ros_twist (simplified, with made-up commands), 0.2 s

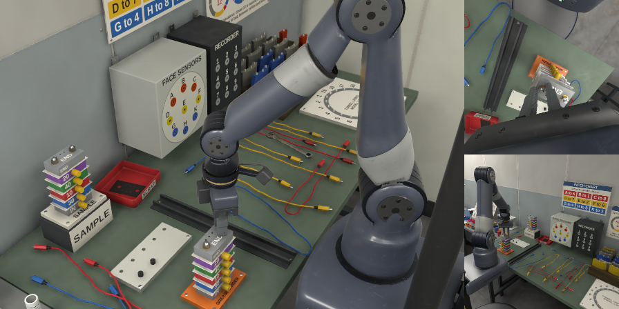R 348 139 165, 0 0 -100, -69 73 0, 20. Base. Camera -93 826 943, 42 -69 -59, -85 -52 1

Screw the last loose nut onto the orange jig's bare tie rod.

twist: {linear: {x: 0.002, y: 0.002, z: 0.004}, angular: {x: 0.00, y: 0.00, z: 0.03}}
gripper: {position: 0.020}
cmd_vel: {linear: {x: 0.000, y: 0.000}, angular: {z: 0.00}}
